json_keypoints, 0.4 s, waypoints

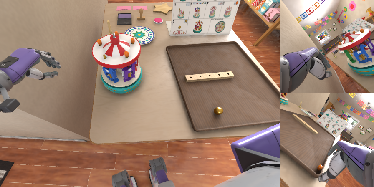R 142 -706 781, 22 -2 -98, 97 -7 22, 50, tips 15 2 125, 15 91 126, 7 44 74, -10 40 66. L 526 175 908, 43 -24 -87, -76 42 -50, 10, tips 15 -34 125, 21 -60 126, 4 -59 125, -12 -60 122. Base. Head -18 59. Camera 174 -21 1204, 48 -16 -86, -31 -95 0
{"right": {"points": [115.7, -703.9, 898.1, 107.5, -703.4, 773.3, 176.0, -708.4, 788.7], "thumb": [15.1, 2.1, 124.8], "index": [15.2, 90.9, 125.5], "middle": [6.6, 44.0, 74.0], "ring": [-9.9, 40.4, 66.2]}, "left": {"points": [473.9, 204.7, 1012.3, 514.7, 181.8, 900.7, 537.5, 169.0, 915.7], "thumb": [14.6, -34.2, 124.5], "index": [21.0, -59.5, 125.7], "middle": [4.1, -59.2, 125.0], "ring": [-12.4, -60.2, 121.7]}, "base": [0.0, 0.0, 0.000], "head": [-0.318, 1.036]}

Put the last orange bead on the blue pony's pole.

{"right": {"points": [136.1, -700.2, 901.3, 119.1, -696.8, 780.3, 164.3, -706.7, 782.5], "thumb": [15.1, 18.3, 124.7], "index": [15.2, 72.9, 125.6], "middle": [6.6, 43.9, 74.0], "ring": [-9.9, 40.4, 66.1]}, "left": {"points": [474.0, 204.6, 1012.3, 514.6, 181.8, 900.6, 537.7, 168.8, 915.8], "thumb": [14.6, -33.9, 124.3], "index": [21.0, -59.7, 125.7], "middle": [4.1, -59.6, 125.0], "ring": [-12.5, -60.7, 121.8]}}
